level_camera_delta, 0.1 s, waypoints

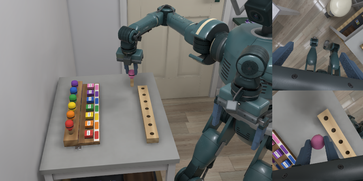R -21 667 1168, 8 97 23, 96 -1 -27, 30. L 259 511 572, 0 100 0, -64 0 77, 110. Base. Camera 819, 0 55 83, 100 0 0

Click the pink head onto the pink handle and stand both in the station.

R387488525500470501491 L500500500 B500500500
